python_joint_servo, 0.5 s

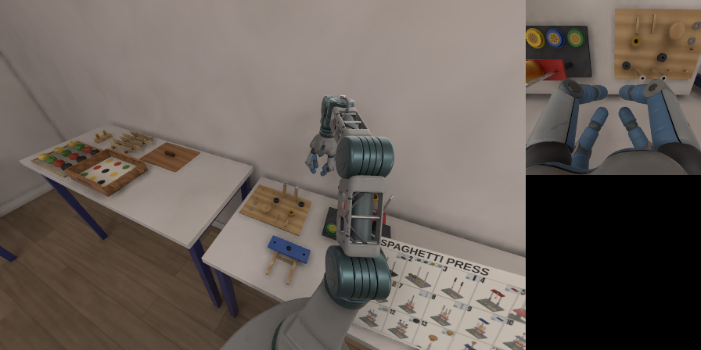R joints 68 -42 28 69 1 84 -24, 513 -356 249, 0 0 -100, 100 -7 0, 32, tips 0 -25 157, 26 0 157, 0 26 157, -25 0 157. Torso joints 578. Base. Camera 18 128 760, 70 -32 -64, -41 -91 0
arm.servo_j([1.194, -0.726, 0.480, 1.199, 0.025, 1.466, -0.420])
arm.gripper.move(0.032)
arm.move_thumb(0.000, -0.025, 0.157)
arm.move_index(0.026, 0.000, 0.157)
arm.move_middle(0.000, 0.026, 0.157)
arm.move_ring(-0.025, 0.000, 0.157)
torso.move(0.578)
base.move(0.000, 0.000, 0.000)

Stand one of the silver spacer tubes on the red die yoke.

arm.servo_j([1.119, -0.755, 0.624, 1.285, 0.001, 1.231, -0.292])
arm.move_thumb(0.000, -0.025, 0.158)
arm.move_index(0.025, 0.000, 0.157)
arm.move_middle(0.000, 0.025, 0.158)
